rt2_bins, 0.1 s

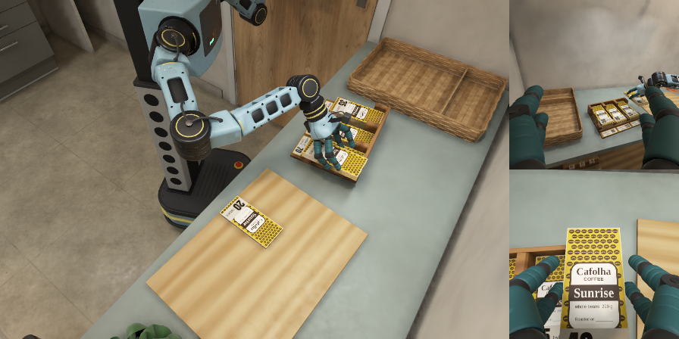R 563 -317 941, 58 -22 -79, -35 -94 0, 78, tips 19 -47 131, 19 47 131, -19 44 132, -19 -44 132. L 355 273 1227, 75 -65 -7, -65 -76 5, 112, tips 19 66 131, 19 -66 131, -19 -66 131, -19 66 131. Base. Camera 471 -986 1687, -13 60 -79, 98 22 0

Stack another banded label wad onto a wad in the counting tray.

0 132 146 128 127 127 130 77 128 128 128 128 128 128 128 128 128 128 128 128 128 128 128 128 128 128 0 128 128 128 128 128 128 128 128 128 128 128 128 128 128 128
